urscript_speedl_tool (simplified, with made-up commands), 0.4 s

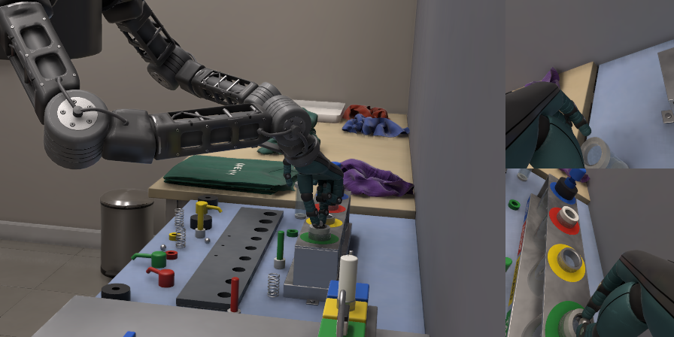R 141 418 1376, 10 99 -9, 66 0 76, 1, tips 15 36 124, 16 57 126, 6 45 62, -10 43 56. L 141 462 1837, 0 100 0, -95 0 -32, 33, tips 15 -14 124, 15 -80 125, 6 -44 74, -10 -41 66. Base. Camera 559, 1 23 97, 100 -4 0

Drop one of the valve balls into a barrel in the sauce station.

right: speedl(in_tool([0.000, 0.000, 0.000, 0.00, 0.00, 0.00]), a=5)
right: rq_move(254)
right: set_thumb([0.001, -0.014, 0.005])
right: set_index([-0.001, 0.014, 0.005])
right: set_middle([0.000, 0.000, 0.000])
right: set_ring([0.000, 0.000, 0.000])
left: speedl(in_tool([0.000, 0.000, 0.004, 0.00, 0.00, 0.00]), a=5)
left: rq_move(185)
left: set_thumb([0.001, -0.013, 0.000])
left: set_index([0.000, 0.013, 0.000])
left: set_middle([0.000, 0.000, 0.000])
left: set_ring([0.000, 0.000, 0.000])
set_base([0.000, 0.000, 0.000])
